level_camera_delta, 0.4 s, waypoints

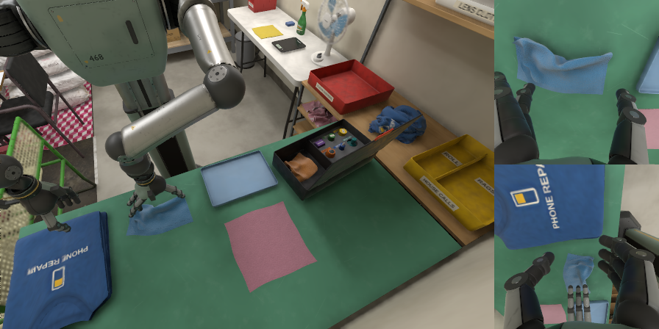R -551 643 281, 0 100 0, -36 0 93, 70, tips 0 -45 145, 23 42 147, 0 43 147, -23 43 147. L -305 719 364, -1 100 -1, 94 1 35, 126, tips 0 74 145, 23 -102 130, 0 -74 147, -23 -100 131. Base. Camera 820, 0 81 59, 100 0 0

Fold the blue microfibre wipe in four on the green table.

R500500500500500500501t500500500m500501500r500501500 L498503490500502500485t500489500i500499500m500512500r500497498 B500500500
